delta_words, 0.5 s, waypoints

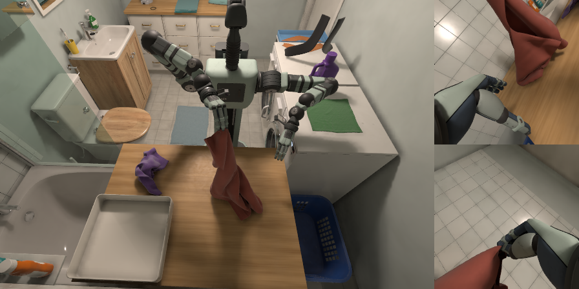R 25 524 453, 26 63 -73, 23 -78 -58, 0, tips 7 38 102, 18 38 104, 2 47 108, -11 38 103. L 304 837 557, -12 96 -27, 41 30 87, 81, tips 13 10 103, 18 -89 104, 3 -89 105, -11 -90 102. Base. Camera 1821, 0 81 58, 100 0 0

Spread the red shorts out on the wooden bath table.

R up 20t512536474i498478486m503480489r500500500 L up 20 near 1 B500500500
